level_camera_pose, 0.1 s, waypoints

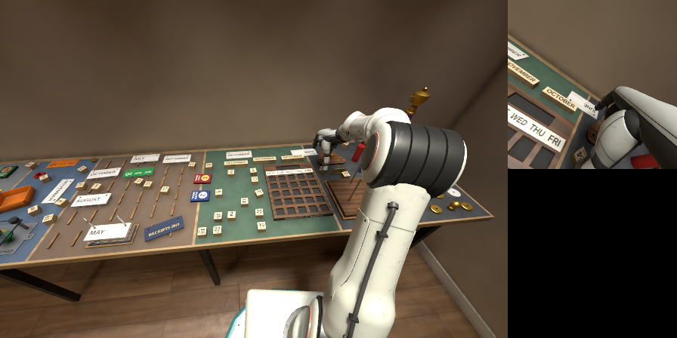R 322 599 708, -1 100 3, -8 -4 100, 99, tips 22 -15 175, 22 149 176, 9 62 105, -13 55 91, -30 54 83. Base. Camera 1433, 0 69 72, 100 0 0
R581650427499600503492496600099t500500500i500500500m500500500r500500500l500500500 B500500500

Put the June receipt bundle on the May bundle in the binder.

R581649427499600504492496600088t500510502i500489502r499501502l500501502 B500499500
